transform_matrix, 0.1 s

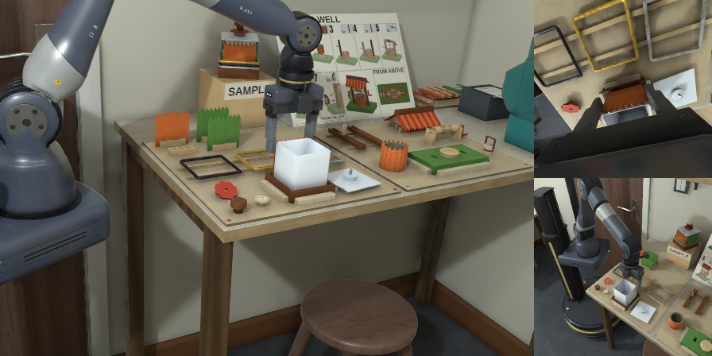R 449 -295 79, -1 -1 -100, 92 -40 -1, 78. Base. Camera -542 -953 507, 75 53 -39, 60 -79 7
matrix: 0.397 0.918 -0.009 0.449 0.918 -0.397 -0.007 -0.295 -0.010 -0.005 -1.000 0.079; gripper: 0.078
base: 0.000 0.000 0.000

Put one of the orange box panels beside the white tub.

matrix: 0.396 0.918 -0.003 0.449 0.918 -0.396 -0.002 -0.294 -0.003 -0.002 -1.000 0.073; gripper: 0.069
